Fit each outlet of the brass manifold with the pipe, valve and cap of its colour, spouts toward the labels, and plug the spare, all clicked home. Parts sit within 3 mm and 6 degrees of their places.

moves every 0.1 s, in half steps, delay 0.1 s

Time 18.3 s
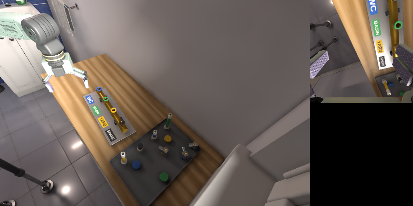C549 R423618364501600502594498535120e342580396

hold
B501497500
B503490500
B506481500
B508473500
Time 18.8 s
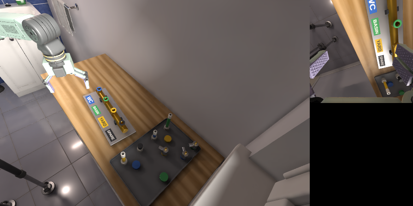C549 R425618363501600502594498535120e343580395

B510468500
B511465500
B510466500
B508471500
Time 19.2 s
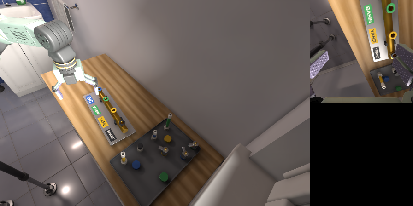C549 R438618354501600502594498535120e355580387

B506479500
B504488500
hold
hold
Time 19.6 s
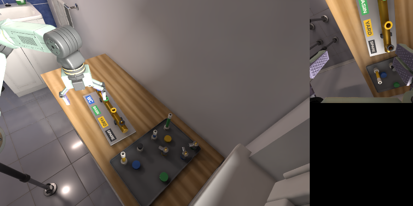C549 R445618349501600503594499535120e363580381

hold
hold
hold
hold
R521494490505510498500
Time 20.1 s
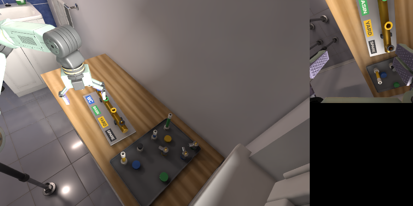C549 R444618349501600502594498535120e363580381

R544488479510520498500
R562484471515528496500
R570482468518532496500e587488492
R571480466518532496500e596504496
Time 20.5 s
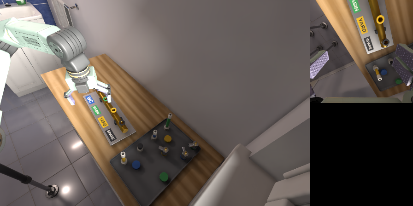C549 R452616346503600509597495523120e372576379

R570480468518532496500e587498487
R570480468518532496500e575484475
R570480468518532496500
R570482468518532496500
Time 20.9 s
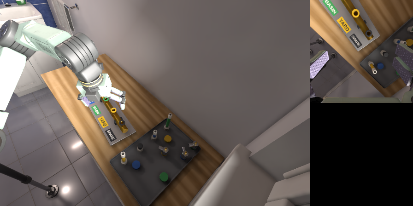C549 R468611338509597521600492498120e391575376

R570480468518532496500e570498472
R571480466516532495500e576514478
R572482467516532495500e568508471
R572482469519532494500
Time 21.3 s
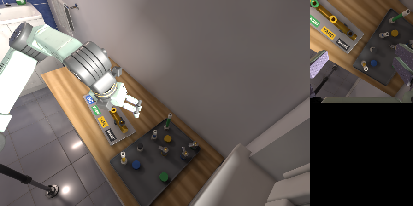C549 R481607332516594529597491476120e407574370

R571480466519534494500
R571478466518534496500e549498464
R570480468518532496500e558516469
R572480469516532495500e552514468
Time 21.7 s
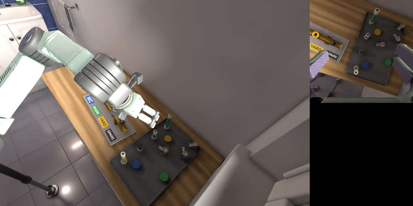C549 R499603324528589536586494449120e419573362

R569482470516532495500e537502467
R559482471514528494500
R545486478512520495500
R526492488506512496500
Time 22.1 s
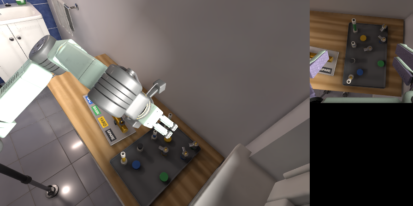C549 R512599318537584539573499432120e428574354

hold
hold
hold
hold
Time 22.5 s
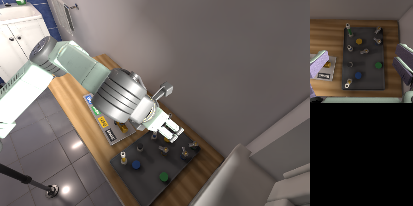C549 R516598316542582539568500427120e429574353

hold
R499500502
R495500502 B501498500
R489500504 B503496500
R487502504 B504494500
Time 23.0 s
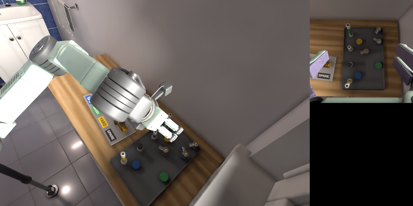C549 R516598316542582539568500427120e429574353

R483502507 B506492500
R479500507 B507490500
R476500508 B507489500
R473500509 B508488500
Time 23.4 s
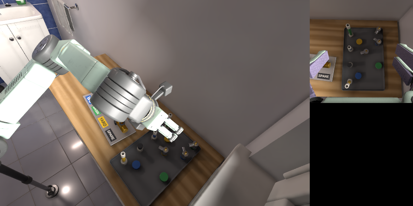C549 R516598316542582539568500427120e430574354

R471500508 B508487500
R473502509 B508488500
R473500509 B508488500
R472498511 B508488500
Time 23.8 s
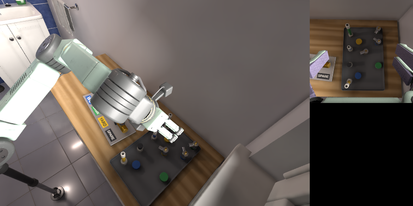C549 R516598316542582539568500427120e432573356

R479500507 B507490500
R481500506 B506491500
R483500507 B505493500
R488500505 B503495500
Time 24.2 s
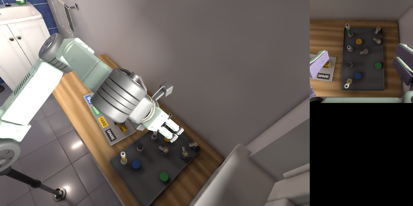C549 R517598316542582539568500427120e434573357

R493500501 B502497500
hold
hold
hold
hold
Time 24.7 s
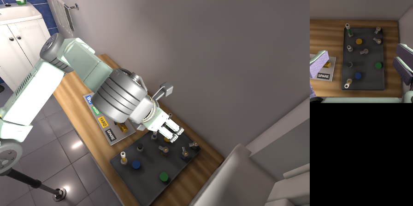C549 R517598316542582539568500427120e434573357

R500500500
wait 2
R500518509500506500460
R501540521499510502460
R501564534499516502460
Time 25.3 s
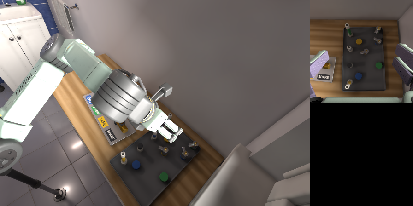C549 R516600317543582538566500425118e434574358

R501580538497522501460
R502584541497524501460
R501588543498524504460
R502586541498522504460
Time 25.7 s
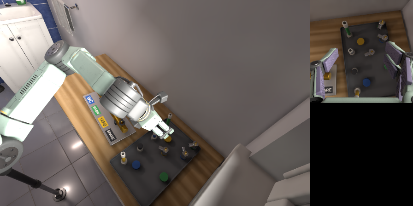C549 R517618326547583530554500416086e428585369

R502584541499522502461
R502584541499524502500
R501580538499522502500
R500562531499516502500e473558522
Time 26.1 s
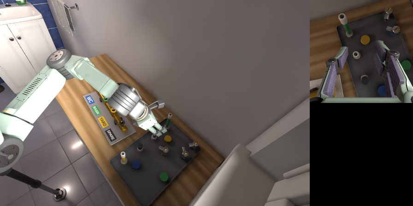C549 R517636334550584521538500408049e420599378

R499538520499510502500e482538513
R500520509499506502500
hold
R500500500
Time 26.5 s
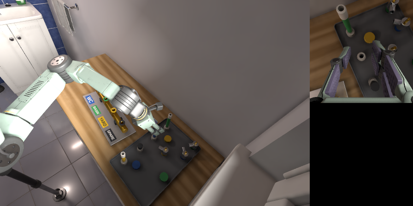C549 R517644338550585517532500405043e415608381

hold
R500502500
R500518500
R498536499
R498546499
R500544500
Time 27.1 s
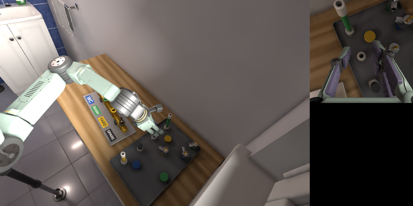C549 R517646338550585517532500405043e415610381

R500538500
R500526500
R500514500
hold
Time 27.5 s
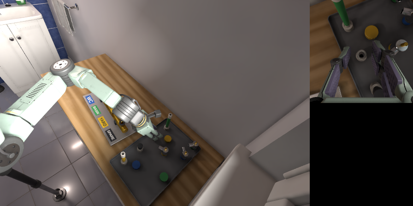C549 R517656338550585517532500405043e415614382

hold
R500500500500500500460
R500500500500500500460
R500500500500500500460
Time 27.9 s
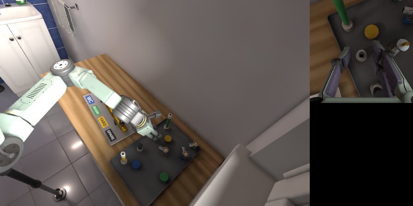C549 R517656338550585517532500405039e415614382

hold
hold
hold
hold
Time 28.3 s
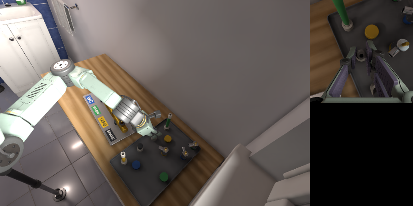C549 R517656338550585517532500405017e415614382

hold
hold
hold
hold
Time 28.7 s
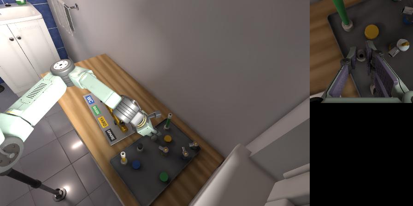C549 R517656338550585517532500405016e415614382

hold
R500474500
R500446500
R494428504500498500500
